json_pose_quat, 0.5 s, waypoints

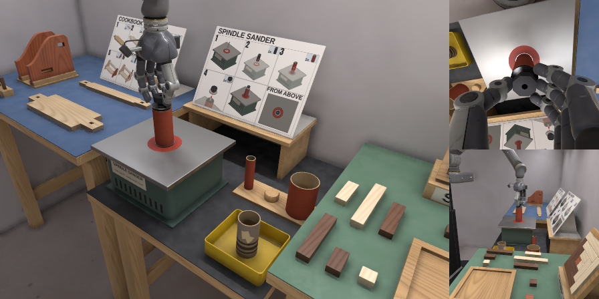R 610 75 1040, 0 0 -100, 7 100 0, 36, tips 0 -30 176, 30 24 178, 0 30 179, -30 23 177. Camera 129 -654 1399, 60 60 -53, 71 -70 3
{"arm": {"position": [0.610, 0.075, 1.040], "rotation": [0.000, -0.037, -0.999, -0.002], "gripper": 0.036, "thumb": [0.000, -0.030, 0.176], "index": [0.030, 0.024, 0.178], "middle": [0.000, 0.030, 0.179], "ring": [-0.030, 0.023, 0.177]}}

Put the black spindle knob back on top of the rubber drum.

{"arm": {"position": [0.612, 0.077, 1.040], "rotation": [0.002, 0.271, -0.962, 0.000], "gripper": 0.051, "thumb": [0.000, -0.039, 0.175], "index": [0.030, 0.034, 0.178], "middle": [0.000, 0.035, 0.178], "ring": [-0.030, 0.033, 0.177]}}
